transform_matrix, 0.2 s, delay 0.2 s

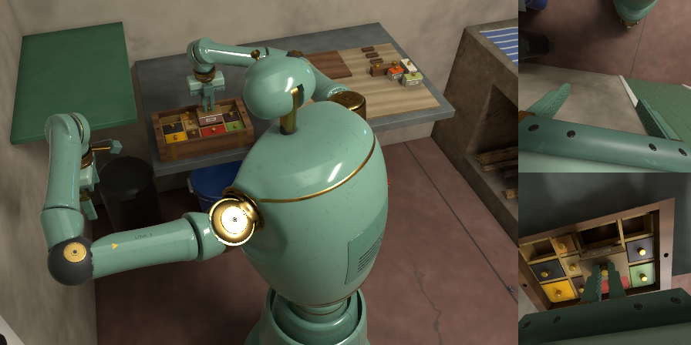R 579 -178 111, 0 0 -100, -58 -82 0, 12. L 455 348 228, 0 0 -100, -76 65 0, 110. Base. Camera -369 694 1124, 45 -53 -72, -77 -63 -2
right matrix: 0.815 -0.579 -0.003 0.579 -0.579 -0.815 0.000 -0.178 -0.002 0.002 -1.000 0.111; gripper: 0.012
left matrix: -0.645 -0.764 -0.003 0.455 -0.764 0.645 0.003 0.348 0.000 0.004 -1.000 0.228; gripper: 0.110
base: 0.000 0.000 0.000

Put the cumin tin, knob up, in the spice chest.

right matrix: 0.815 -0.579 -0.001 0.579 -0.579 -0.815 0.000 -0.178 -0.001 0.001 -1.000 0.090; gripper: 0.000
left matrix: -0.645 -0.764 -0.002 0.455 -0.764 0.645 0.003 0.348 -0.001 0.004 -1.000 0.228
